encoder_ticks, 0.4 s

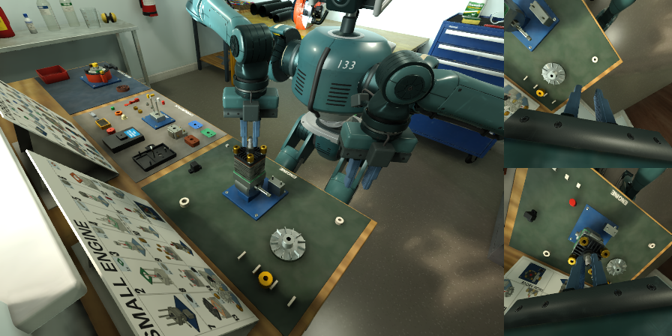R joints 123 11 -107 85 -57 84 25, 439 5 194, 0 0 -100, -69 73 0, 13. L joints 111 59 -88 114 -71 103 -86, 386 248 187, -1 0 -100, -59 81 0, 25. Torso joints 264. Base. Camera 791 318 528, -56 -49 -67, -67 74 2
3450,2168,835,3017,1404,3007,2329,13,3309,2716,1045,3345,1236,3225,1065,25,264,0,0,2048

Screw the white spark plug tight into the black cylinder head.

3456,2163,825,3013,1413,3003,2392,0,3309,2716,1045,3345,1236,3225,1065,25,264,0,0,2048
